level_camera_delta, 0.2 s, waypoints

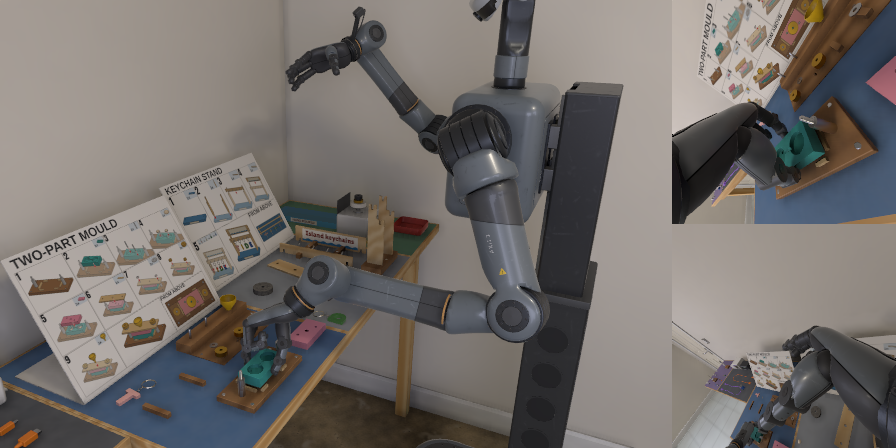R -55 139 1382, -22 42 -88, -95 12 29, 96, tips 17 -13 122, 29 106 124, 6 107 125, -18 107 121. L -146 640 898, -18 91 -36, 96 7 -28, 28, tips 17 -15 124, 26 -74 125, 6 -45 64, -14 -43 56. Camera 682, 0 36 93, 100 -1 0

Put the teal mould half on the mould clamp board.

R500500500 L500508499500500500484t501488498i499512497m500500500r500500500
